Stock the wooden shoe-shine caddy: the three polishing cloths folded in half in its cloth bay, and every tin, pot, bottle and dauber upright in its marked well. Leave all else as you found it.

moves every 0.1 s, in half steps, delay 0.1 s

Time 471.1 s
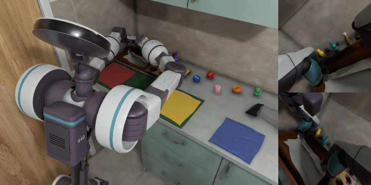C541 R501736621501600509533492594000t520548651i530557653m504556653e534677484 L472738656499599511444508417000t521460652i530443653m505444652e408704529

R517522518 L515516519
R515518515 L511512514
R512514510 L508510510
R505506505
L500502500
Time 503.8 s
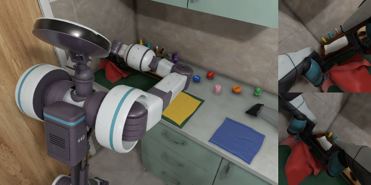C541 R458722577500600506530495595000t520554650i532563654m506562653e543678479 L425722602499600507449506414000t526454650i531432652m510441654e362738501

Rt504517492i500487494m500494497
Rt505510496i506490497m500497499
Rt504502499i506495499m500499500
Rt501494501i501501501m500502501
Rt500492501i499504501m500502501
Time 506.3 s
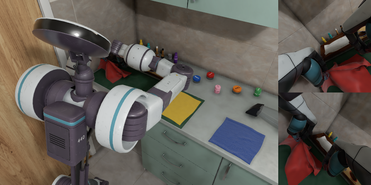C541 R458722577500600506530495595000t515556648i526563654m505564654e543678479 L425722602499600507449506414000t526454650i531432652m510441654e362738501

Rt501493502i501503502m500501501
Rt500491502i500505502m500502501
hold
Rt501496502i500501500m500501500
Rt503513497i499490496m501495498
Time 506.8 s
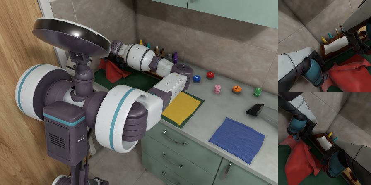C541 R458722577500600506530495595000t518548650i533566655m505565655e543678479 L425722602499600507449506414000t526454650i531432652m510441654e362738501

Rt505527490i498481491m501490495
Rt505531486i497479489m501489494
Rt504523489i494485492m501492495
R502504498498498500500t501503498i497499499m501499498
R502506498t502486504i503511503m502506501
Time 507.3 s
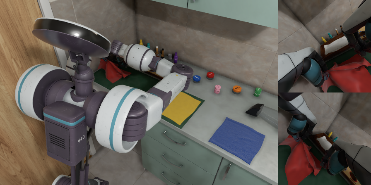C541 R458722577500600506530495595000t517562646i529558652m503563654e543678479 L425722602499600507449506414000t526454650i531432652m510441654e362738501

R502508500498498502500t502478505i504518505m501510502
R502508500t500479505i503515505m500508502
R502508500498498502500t499476505i502518505m499510502
R502508498t500491501i500506500m501504500
R502508500t501494501i499506499m501506500
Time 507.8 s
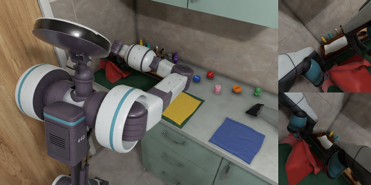C541 R458724576499600503528497596015t518540651i534576657m504574655e544679478 L425722602499600507449506414000t526454650i531432652m510441654e362738501

R500510500498498500500i498503499m501503500
R500512500t502495502i498505500m501506500
R500512500i499503500
R500512500t501495501i499504500m500505500
R500510500t501498500i499502499
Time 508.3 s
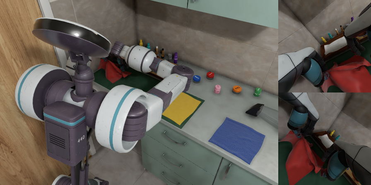C541 R459727576499600502527498596027t520534652i531582656m505581655e544680478 L425722602499600507449506414000t526454650i531432652m510441654e362738501

R500512500t501496500i499504499m500504499
R500512500t501499500i500501499m500501499
R500514500t501496501i499504500m501504500
R500514502t501498501i499502500
R500516502t501495500i499506500m500506500
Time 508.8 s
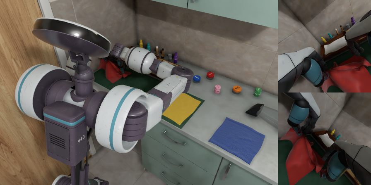C541 R459730577499600502527498596035t521530653i530585655m505585654e544681477 L425722602499600507449506414000t526454650i531432652m510441654e362738501

R500514502t500498500i500502500m500502500
R500516502t500495500i500505500m500504500
R498516502t500499500i500501500m500501500
R498518502t500496500i500504500m500504500
R495516507t500495500i500505500m500505500
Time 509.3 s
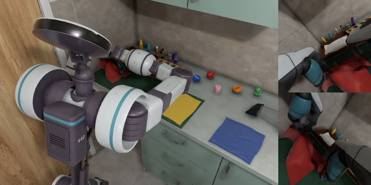C541 R458734577499600502527498596046t521525653i530591655m506591655e543683477 L425722602499600507449506414000t526454650i531432652m510441654e362738501

R486512511500502500500
R481510515500504500500
R481510515500504500500
R484512511
R490512508500502500500
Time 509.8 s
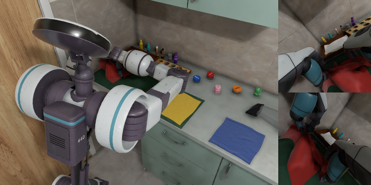C541 R455737580499600502529498596055t521520653i530596655m506596655e538684480 L425722602499600507449506414000t526454650i531432652m510441654e362738501

R493514507
R493516507e488516500
R495520505
R498524502
R498518500
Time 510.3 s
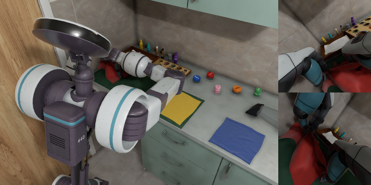C541 R453742582499600502530499595056t521520653i530596655m506596655e534687480 L425722602499600508449506414000t526454650i531432652m510441654e362738501

R498510500
hold
R500500500
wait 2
Rt500505500i500496500m500496500
Rt500507500i500494500m500494500
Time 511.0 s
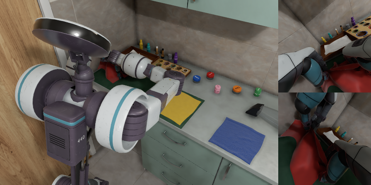C541 R452744582499600502530498595054t521521653i530595655m506595655e534688480 L425722602499600507449506414000t526454650i531432652m510441654e362738501

hold
Rt500505500i500494500m500494500
Rt500504500i500494500m500494500
Rt500504500i500494500m500494500
Rt500504500i500493500m500494500
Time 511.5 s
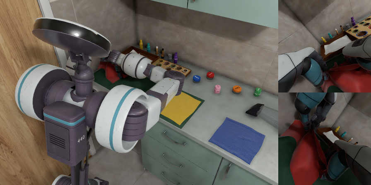C541 R452744582499600502530498595038t521529653i530586655m506586655e534688480 L425722602499600507449506414000t526454650i531432652m510441654e362738501

Rt500504500i500493500m500494500
Rt500505500i500493500m500494500
Rt500505500i500493500m500494500
Rt500505500i500493500m500494500
Rt500505500i500493500m500494500
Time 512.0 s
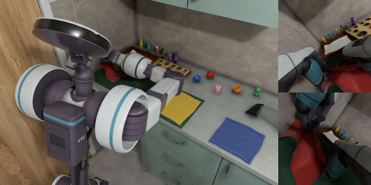C541 R452744582499600502530498595020t522536654i530575655m506576655e534688480 L425722602499600507449506414000t526454650i531432652m510441654e362738501

Rt500505500i500493500m500494500
Rt500505500i500493500m500494500
Rt500506499i500492499m500494499
Rt500506500i500492499m500494500
Rt500506500i500493499m500494500
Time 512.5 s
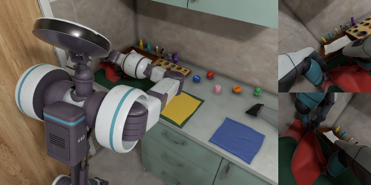C541 R452744582499600502530498595005t522542653i530566655m506568655e534688480 L425722602499600507449506414000t526454650i531432652m510441654e362738501

Rt500505500m500495500
Rt500508499m500494499
Rt501516495i499488496m500494497
Rt503530488i499480491m501490494
Rt505541481i498472487m502486492
hold
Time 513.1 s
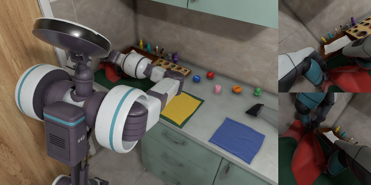C541 R452744582499600502530499595000t521544654i528564655m507563655e534688480 L425722602499600508449506414000t526454650i531432652m510441654e362738501

Rm500487493
hold
hold
hold
Rm502487493
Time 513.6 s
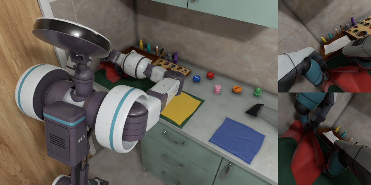C541 R452744582499600502530498595000t522544654i530562655m505562655e534688480 L425722602499600507449506414000t526454650i531432652m510441654e362738501

hold
hold
hold
R502498498500498500500
R503492496500496500500t505541482 L500500500
R505486495502496500500 L502500498498500500500
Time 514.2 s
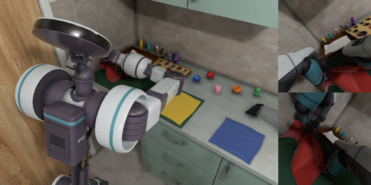C541 R453744582499600502529498596000t522544654i530562655m503560654e534688480 L425723602499600507449506414000t526454650i531432652m510441654e362738501

R507480495502494500500 L502498498498502502500
R509474494500492498500 L504498499498502502500
R509470494500492498500 L504498499498502500500
R507468493502494500500 L502498498498502500500
R509468494502494500500 L502498500
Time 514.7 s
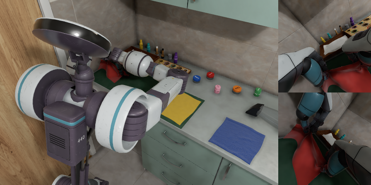C541 R455737580499600503523497597000t522544654i530562655m503560654e540684479 L426722601498600506448504415000t526454650i531432652m510441654e363737502

R508466491502494500500 L504498499500502500500
R509466494502496500500 L504498499
R509466494502496500500 L504498499502504498500
R509466496502496498500 L504496501
R507466495502496498500 L504496501502502498500
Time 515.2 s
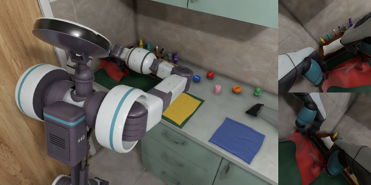C541 R457728579499600506519494598000t522544654i530562655m503560654e545679477 L427722601499600506446505416000t526454650i531432652m510441654e363737502

R507466495 L506494501504502499500
R509468498500498500500e511490496 L506496499
R509468498 L508494502502502500500
R509470498 L509492504
R510470500 L509488504
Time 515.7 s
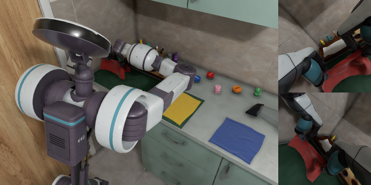C541 R459719578500600507517493598000t522544654i530562655m503560654e547675477 L428720602500600509445507417000t526454650i531432652m510441654e364737503

R513474505 L513486507
R517472509 L517482509
R520474512 L518478512
R522476514 L520474514
R523478517 L521472516
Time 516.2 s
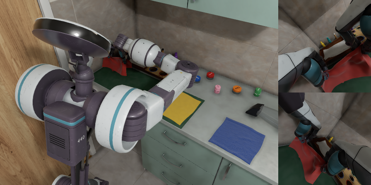C541 R463712579500600507517493598000t522544654i530562655m503560654e549671476 L433715604499600509445507417000t526454650i531432652m510441654e368733508

R523476517 L521470516
R522480514 L520474514
R520482514502500500500 L518476514
R514488513 L514480511
R510492510 L513484509
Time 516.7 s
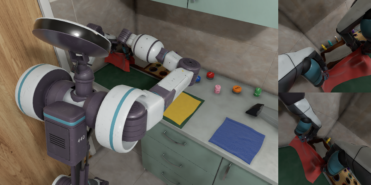C541 R469706583500600507517493598000t522544654i530562655m503560654e551668476 L438708608499600509445507417000t526454650i531432652m510441654e372729513

R505496505
hold
hold
hold
hold
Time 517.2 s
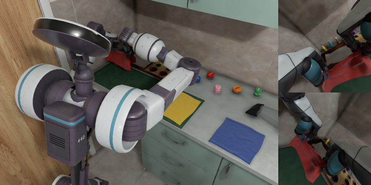C541 R470705585500600508517493598000t522544654i530562655m503560654e551667476 L439706609499600509445507417000t526454650i531432652m510441654e374728514

hold
hold
hold
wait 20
R502508502 L502506502
R503516505 L505516505
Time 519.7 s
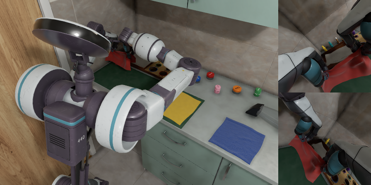C541 R470706585500600508517493598000t522544654i530562655m503560654e551667476 L439707609499600509445507417000t526454650i531432652m510441654e374728514

R507524507 L506524509
R508528512 L508528512
R511532514 L510532514
R513534517 L513534517
R517532519 L515532519
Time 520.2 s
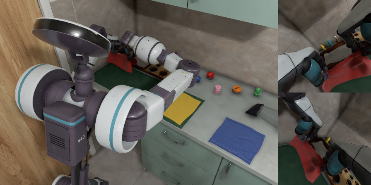C541 R473714588500600507517493598000t522544654i530562655m503560654e550671476 L442715612499600508444507417000t526454650i531432652m510441654e375730512

R518532522e496522499 L516532521
R520530524 L518528524
R520526524 L521524527
R521516527 L523518529
R525516529 L523518529
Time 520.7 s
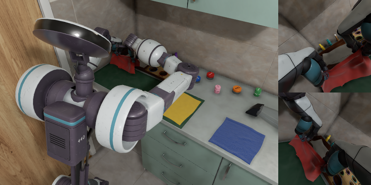C541 R478721595500600507517493598000t522544654i530562655m503560654e549674476 L447722619499600508444507417000t526454650i531432652m510441654e379729514

R527516532 L525514531
R528512534 L528510536
R528512534 L528512534
R528510534 L528512534
R528508534 L528510534
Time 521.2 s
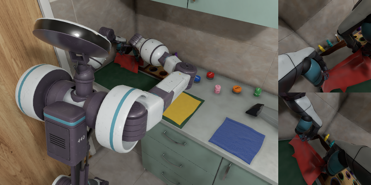C541 R485724604500600507516493598000t522544654i530562655m503560654e547674478 L455725628499600508444506417000t526454650i531432652m510441654e386725518

R528508534 L528508536
R528510534 L526508534
R528510534 L528508534
R528510534 L526510534
R528510534 L526510534
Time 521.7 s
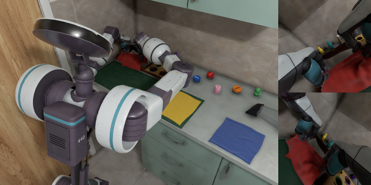C541 R493727613500600507516493598000t522544654i530562655m503560654e543674480 L462728637499600508444506417000t526454650i531432652m510441654e394719522

R527512532 L527514532
R525514531 L527514532
R525516531 L525516531
R525520529 L525518531
R523520529 L523520529
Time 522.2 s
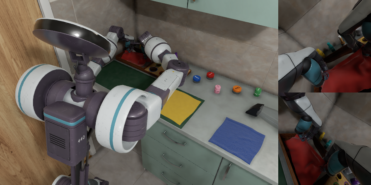C541 R499730621499600507517493598000t522544654i530562655m503560654e538674483 L469732645499600508444506417000t526454650i531432652m510441654e400714525

R523520527 L521518528
R518516522 L518518524
R515516517 L515516519
R513512515 L511514514
R510510512 L510508512
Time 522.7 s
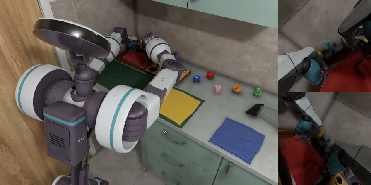C541 R505736627499600507517493598000t522544654i530562655m503560654e531675486 L474737651499600508444506417000t526454650i531432652m510441654e406708528

L505504507
R502502502500500500500
R500500500
hold
R500498498
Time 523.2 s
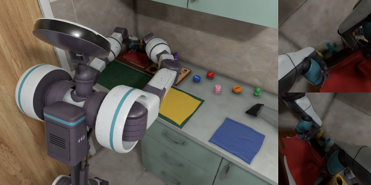C541 R506736628499600507517493598000t522544654i530562655m503560654e529675487 L475737652499600509444507417000t526454650i531432652m510441654e408706528

R498490498 L496492497
R495480495 L495480493
R492470490 L492468488
R490464486 L489464486
R485460481e522492490 L485460483
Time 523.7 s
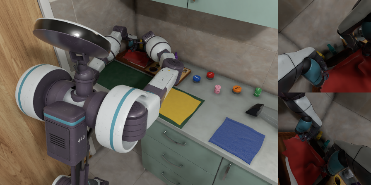C541 R504732627500600507517493598000t522544654i530562655m503560654e532674486 L474733651499600509444507417000t526454650i531432652m510441654e406707528

R482456478 L483456481
R481456474 L481454474
R477454471 L475454469
R474454465 L472456464
R471454460 L471454460
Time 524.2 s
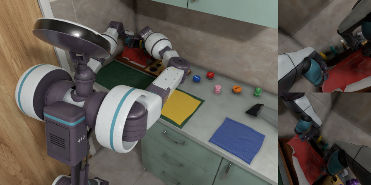C541 R498718619500600508517492598000t522545654i530562655m503560654e541669482 L467719643499600510445508417000t526454650i531432652m510441654e399711527

R470458454 L473458452498500500500
R471462448 L471462448
R474470446 L472470444
R474480444 L472480442
R475492440e528508479 L475492440
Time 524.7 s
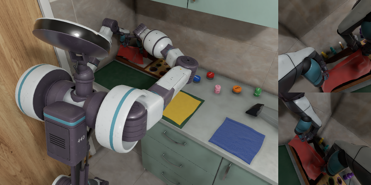C541 R491710606500600508517492598000t522545654i530562655m503560654e548666479 L460711630500600510445508417000t526454650i531432652m510441654e392716524

R473498438 L477498439
R478502435 L478502435
R478500433 L479502431
R481502429 L481500429
R481502427 L483500428e483532470
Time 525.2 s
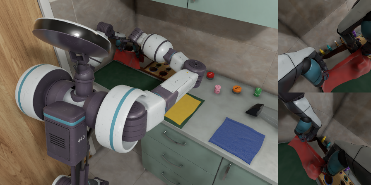C541 R484709587500600508517492598000t522545654i530562655m503560654e558668471 L453710611500600510445508417000t526454650i531432652m510441654e383728515

R483502430 L483500430
R484502434 L485502432
R485502438 L485502438
R484502444 L487504442
R484512448 L486512446
